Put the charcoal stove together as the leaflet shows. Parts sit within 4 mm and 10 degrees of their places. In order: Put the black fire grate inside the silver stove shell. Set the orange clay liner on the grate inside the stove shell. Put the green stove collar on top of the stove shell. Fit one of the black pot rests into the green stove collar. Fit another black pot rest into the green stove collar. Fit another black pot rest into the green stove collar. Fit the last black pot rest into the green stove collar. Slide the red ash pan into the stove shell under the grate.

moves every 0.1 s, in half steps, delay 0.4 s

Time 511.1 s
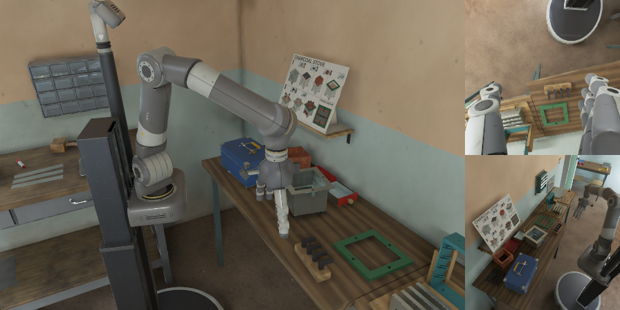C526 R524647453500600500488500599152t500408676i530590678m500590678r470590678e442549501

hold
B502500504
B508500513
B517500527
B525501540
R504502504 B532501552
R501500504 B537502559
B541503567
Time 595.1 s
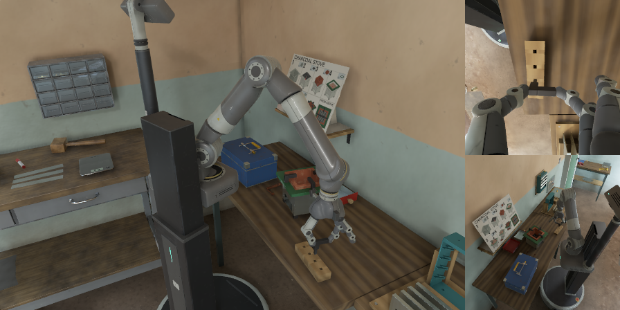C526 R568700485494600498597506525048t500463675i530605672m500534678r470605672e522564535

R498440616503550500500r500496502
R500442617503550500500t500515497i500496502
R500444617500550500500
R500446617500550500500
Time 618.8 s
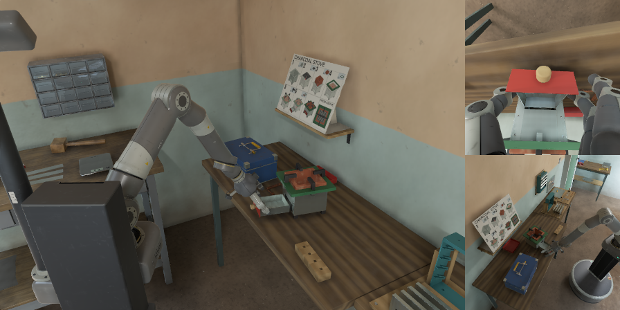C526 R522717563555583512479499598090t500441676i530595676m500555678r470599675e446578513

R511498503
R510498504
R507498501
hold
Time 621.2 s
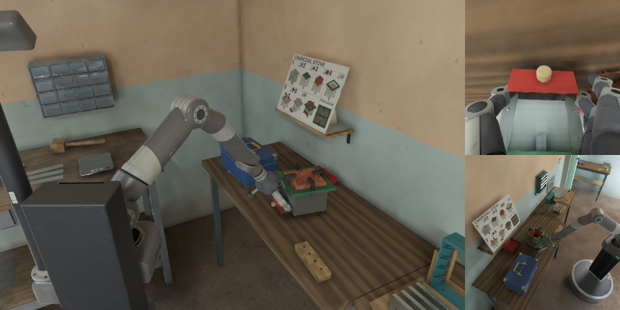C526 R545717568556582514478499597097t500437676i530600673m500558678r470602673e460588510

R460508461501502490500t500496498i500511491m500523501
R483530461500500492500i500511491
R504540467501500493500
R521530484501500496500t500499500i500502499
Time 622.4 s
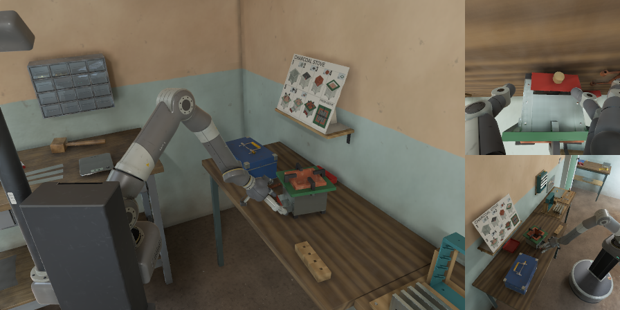C526 R540714560569570519477497597110t500434676i530625657m500567676r470624657e450583514

Rm500501499
hold
hold
R501498499m500501500
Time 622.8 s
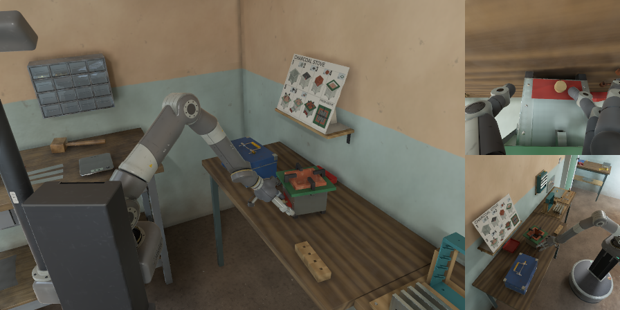C526 R547717560569571516478499598105t500434676i530625657m500562679r470624657e452587516

hold
R491498497
R476496493
R456488490
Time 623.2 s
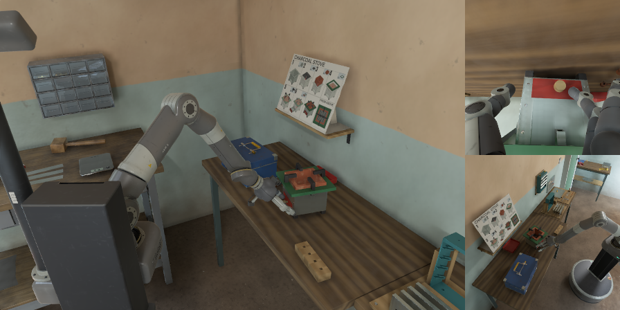C526 R547716560569570516478500598106t500434676i530625657m500563678r470624657e451588517

R438476486
R433460485
R439448485
R453450488
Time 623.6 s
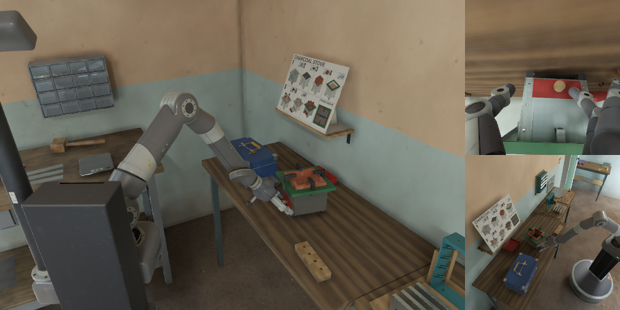C526 R545716560569570516478500598106t500434676i530625657m500563678r470624657e450586516

R469464492
R483480497e476484496
hold
R500498500
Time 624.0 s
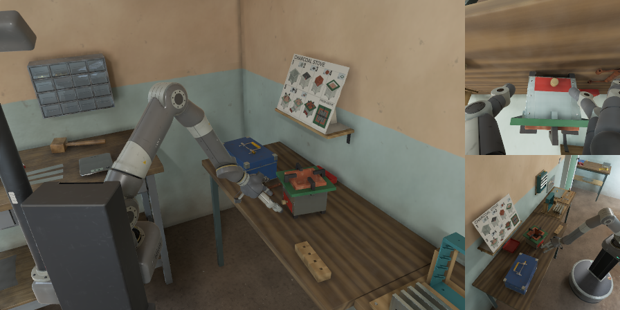C526 R532707557570570516478499598106t500434676i530625657m500563678r470624657e442576512

hold
hold
hold
hold
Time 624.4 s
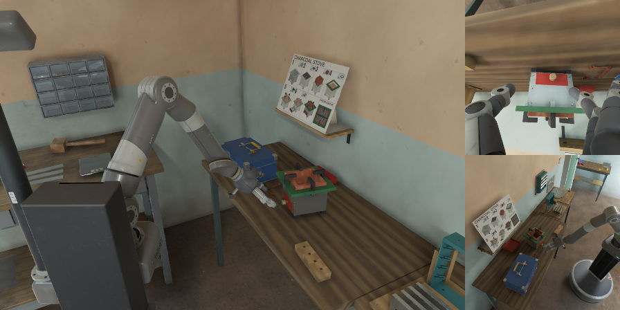C526 R527702556569570516478500598106t500434676i530625657m500563678r470624657e437571510

hold
hold
hold
hold
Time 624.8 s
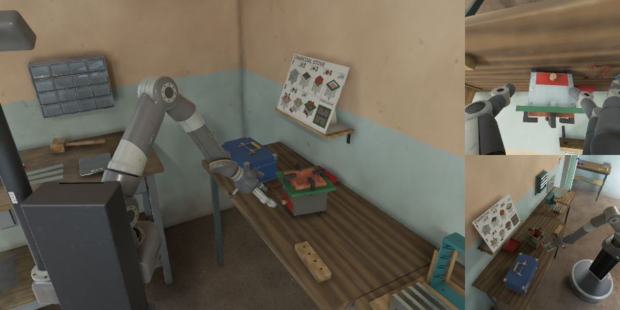C526 R527702556569570515478500598106t500434676i530625657m500563678r470624657e437571510

hold
hold
hold
hold
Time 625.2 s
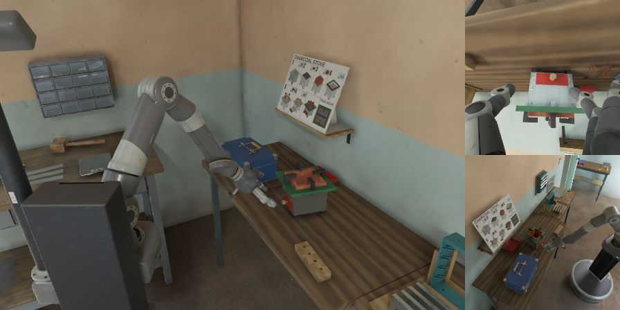C526 R527702556569570515478500598106t500434676i530625657m500563678r470624657e437571510

done
